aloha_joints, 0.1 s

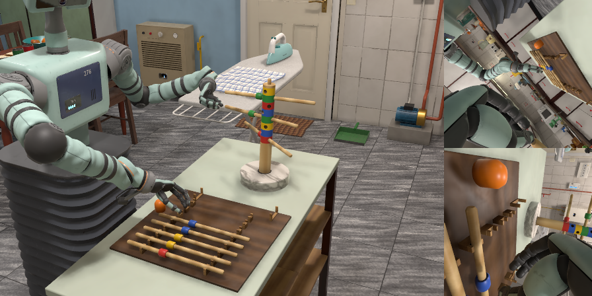R joints 81 47 -111 115 -3 -45 59, 460 -53 898, 74 -1 -67, 1 100 -1, 23, tips 13 22 104, 18 57 105, 3 57 105. L joints -15 39 34 113 147 -87 -123, 359 377 1050, 93 -31 -17, 32 95 0, 3, tips 13 -31 105, 18 -47 105, 3 -47 105. Torso joints 306. Base. Camera 1141 -1078 1657, -42 80 -42, 89 46 -2
[-0.255, 0.687, 0.585, 1.979, 2.559, -1.527, -2.150, 0.04, 0.013, -0.031, 0.105, 0.018, -0.047, 0.105, 0.003, -0.047, 0.105, 1.411, 0.820, -1.941, 2.000, -0.051, -0.790, 1.038, 0.28, 0.013, 0.022, 0.104, 0.018, 0.057, 0.105, 0.003, 0.057, 0.105, 0.306, 0.000, 0.000, 0.000]

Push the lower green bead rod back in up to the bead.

[-0.237, 0.690, 0.574, 1.971, 2.547, -1.520, -2.146, 0.04, 0.013, -0.031, 0.105, 0.018, -0.048, 0.105, 0.003, -0.047, 0.105, 1.411, 0.820, -1.940, 1.999, -0.051, -0.789, 1.038, 0.28, 0.013, 0.021, 0.104, 0.018, 0.057, 0.105, 0.003, 0.057, 0.105, 0.306, 0.000, 0.000, 0.000]
